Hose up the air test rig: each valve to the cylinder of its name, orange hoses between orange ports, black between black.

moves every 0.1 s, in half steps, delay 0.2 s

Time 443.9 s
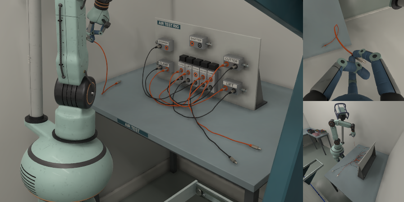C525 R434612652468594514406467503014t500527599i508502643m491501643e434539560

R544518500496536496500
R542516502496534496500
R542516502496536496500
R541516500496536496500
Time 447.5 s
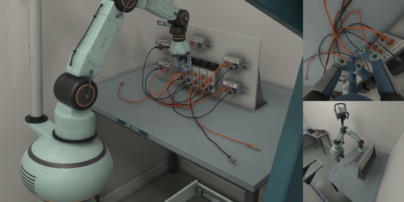C525 R529659668504600505568494573014t500527600i508502643m491501643e472563608

R517526514
R510520510
R504510504
hold
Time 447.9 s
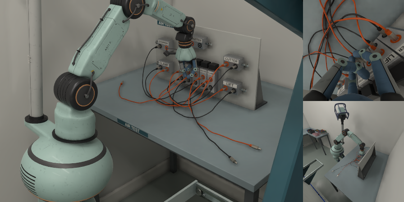C525 R534665671504600505568493573014t500527599i508502643m491501643e476568612

hold
hold
R504498507t500501502
R509498511500498497500t500501503
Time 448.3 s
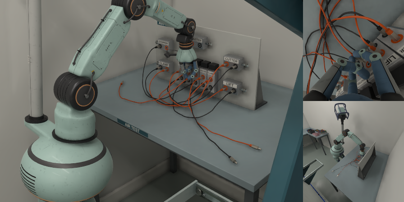C525 R534666671505600505568493573014t500527599i508502643m491501643e476568612

R510502510t500501502
R509502505t500500499
R507506501t500500498
R507508501
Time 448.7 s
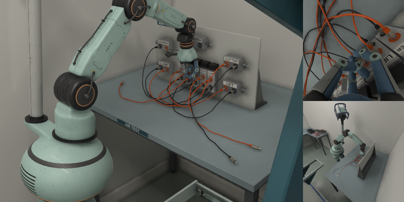C525 R536666673506600505567492574014t500528602i508502643m491501643e477570613

R507506501
R507504501
R506502503
R507502504
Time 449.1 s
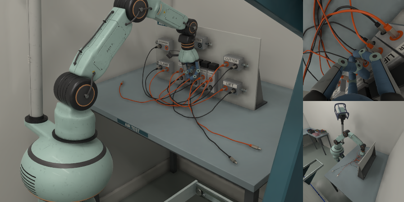C525 R537668674506600505567492574014t500528600i508502643m491501643e478571613

R506500506501500499500
R506496506504500498500
R503492506508500494500
R502492504510500490500
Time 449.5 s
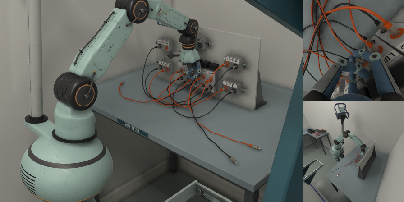C525 R538668674506600506567492574014t500528600i509501643m491500642e478572614

R500490503511500488500
R503490503512500490500
R503490503512500490500
R500492503510500490500
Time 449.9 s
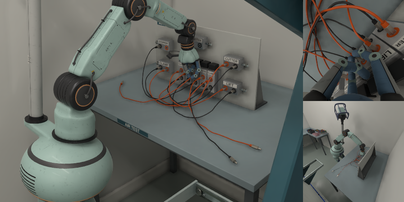C525 R538666675512598513566482573015t500528600i509499642m491498642e475567611

R500494503507500493500
hold
hold
hold
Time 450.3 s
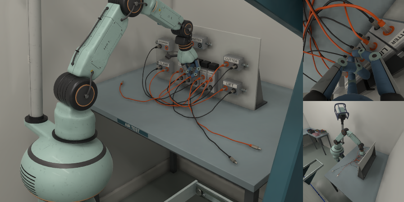C525 R539665675518597519565474572015t500528600i509499642m491498642e474564609

R503498503508500494500
R503500503514500488500
R503500503515500484500
R503500506515500484500
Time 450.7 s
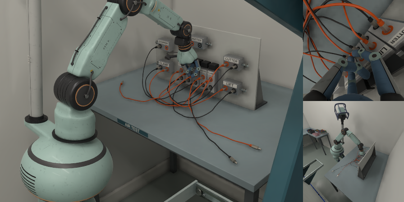C525 R539665675521595524564468570015t500528600i509499642m491498642e472563607

R506498508514500488500
R510498510510500493500
R513496512506500494500
R512496514504498496500t500500501i489505496
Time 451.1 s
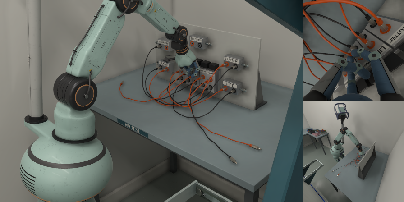C525 R539665675529590532561457567017t500528600i509496641m491495641e471560605

R510496512t500500502i489506497m511506497
R510498510503500497500i489508498m510507498
Rm510508498
R507498510t500500498
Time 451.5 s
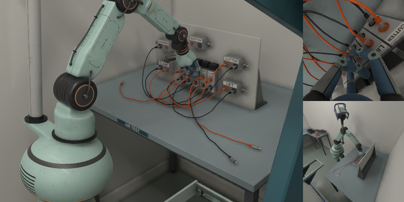C525 R540665676530590533560456567019t500528602i510493640m491492640e471560605

Ri491508499
hold
R503498506500500500500
R499500501
R494500497499500501500
R493500496497500503500
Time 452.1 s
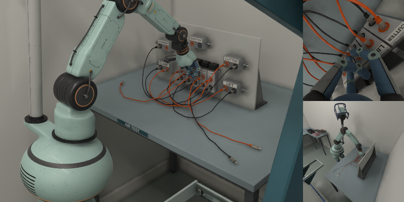C525 R540665676530590532560456567018t500528600i509494640m490494640e470560605

R491500495497500503500
R491500492
R493500493499500501500t500500502
Rt500499500i491500496
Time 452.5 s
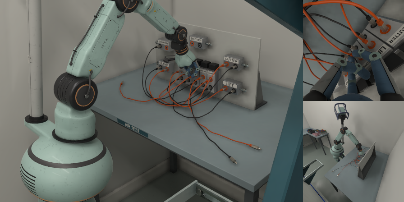C525 R538666675528591531561458567015t500528600i509501643m490500643e470559605

Ri490499495
Rt500500499i490500496m511500495
Ri507504499m494504499
Rm493504499
Rt500500501i508503499m492503499
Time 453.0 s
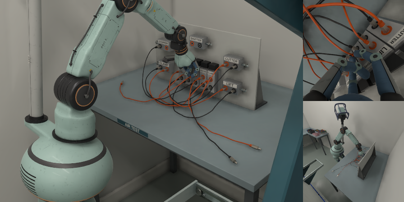C525 R538666674528591530561459568016t500527600i509504644m490503644e470559605

Ri508504501m492504501
Rt500500502i502502503m498503503
Ri499501503m502502503
hold
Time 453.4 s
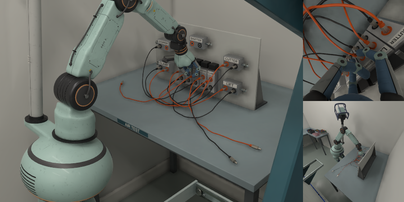C525 R538666674528591530561459568029t500528601i518508643m482507643e470559604

Rm503500502
Ri498500501
Ri499500501
hold
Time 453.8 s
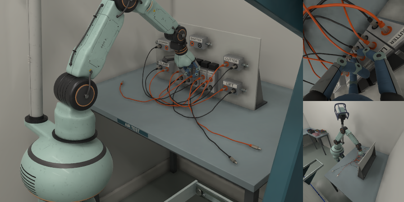C525 R538666674528591530561459568027t500528602i516509646m485509646e470559604

hold
hold
R496504496501504499500
R491506495503506497500
R490506493503508497500
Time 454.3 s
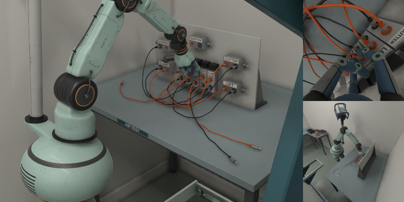C525 R538666674528591530562459567026t500528602i515509647m485509647e469559604

R491506492503508497500
hold
hold
R500500500
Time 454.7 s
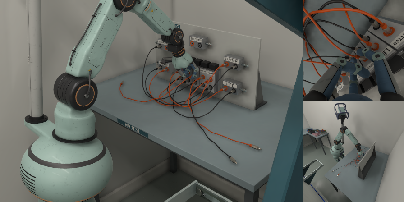C525 R536667672531590531564456563026t500528602i515509647m485509647e468558604

hold
Ri493496500m507496500
Ri486492493m514492493
Ri486492492m514492492
Ri486492491m514492491
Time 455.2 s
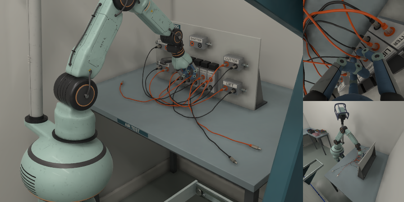C525 R536667672531590531564456563018t500528602i510506646m490506646e468558604

Ri486493490m514493490
Rm515494490
Rm514495491
hold
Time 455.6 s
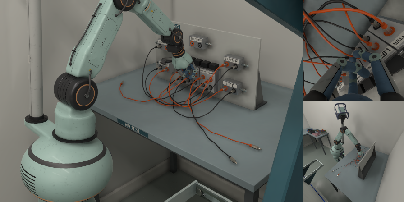C525 R536667673532590531564456563013t500528602i507502643m492502643e468558604

Rt500500498
Rt500500497
hold
hold
hold
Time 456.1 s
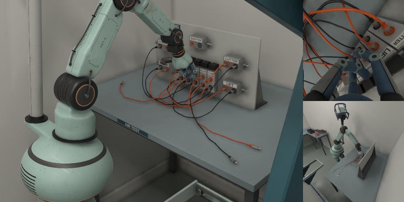C525 R536667673532590531564456563013t500528599i507502643m492502643e468558604

R500498500
R503498503
R506498506
R510498510t500500503
R513498512
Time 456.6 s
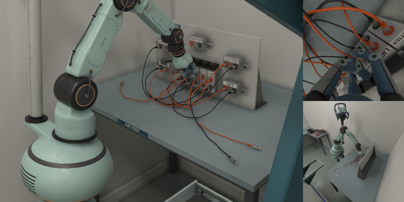C525 R537667673531590531564456563013t500528599i507499642m493499642e469559604

R514500514t500500499i488500494m513501494
R517500517i488503495m512503496
R519500518i489505497m510505497
R522500521i490507498m509508499
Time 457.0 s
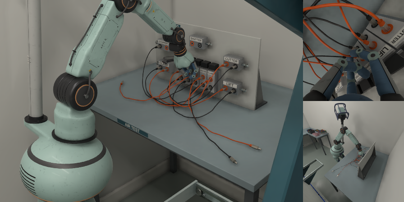C525 R538667675531590530564457563017t500528600i508492639m493492639e470560606

R522502521
R519498518
Rt500500502
R514500514t500500503
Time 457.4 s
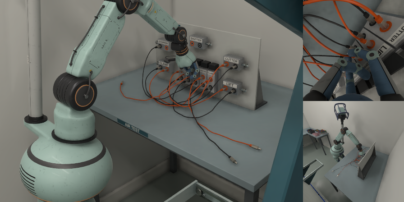C525 R540667676531590530565457563021t500528599i508488638m493488638e471562607

hold
R513500512
R504500504t500500499
R494500494t500500498
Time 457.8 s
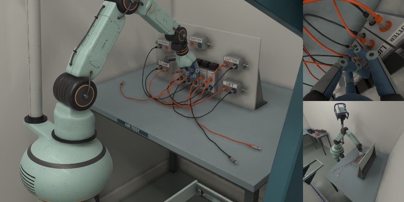C525 R540667676531590530564457563022t500528602i508488638m493488638e471562607

R490500490
R488500492
R490498493i489503496m510504497
R491498492t500500501i489501494m511502495
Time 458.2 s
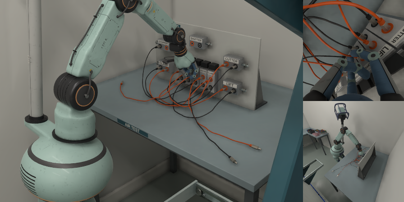C525 R538667674532590531564456563013t500528600i508498642m493497642e469559605

R494498494i488498493m512499494
Rt500500502i486496491m514497492
Ri484494489m516495490
Ri483493487m517494488
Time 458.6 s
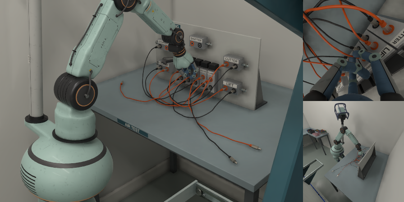C525 R537667673532590531564456563013t500528601i508501643m493501643e469559604

Rt500500498i502502499m498502499
Ri506504500m493504500
Ri506504500m494504500
Ri507504500m493504500
Ri506505503m494505503
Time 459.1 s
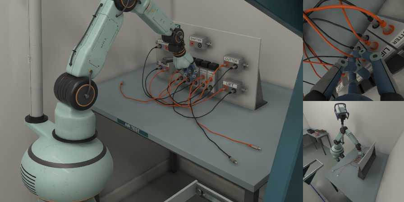C525 R537667673531590531564456563017t500528600i511503642m489503643e469558604

Rt500500501i503504504m497504504
Ri500502503m500503503
Rt500500502
Rt500500502i498500501
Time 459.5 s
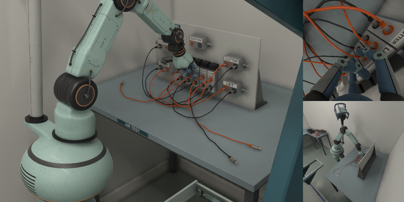C525 R537667673531590531564456563028t500528600i517509646m483508646e468558604

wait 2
R497484497
R493468493
R486454489
R479444488
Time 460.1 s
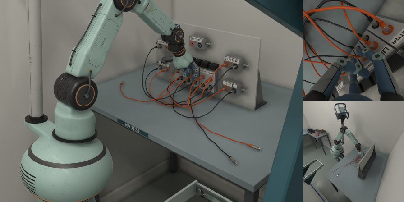C525 R536664673532590531564456563026t500528602i515509647m485509646e467557603

R464434488499498501500
R449430490497494503500
R431434500494488506500
R420446512493484507500
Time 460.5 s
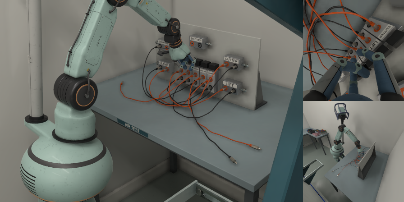C525 R530651670531590531563457564026t500528602i515509647m485509646e458550595

R413458525490482507500
R409468537490478507500
R408480547489476509500
R411488553489476509500
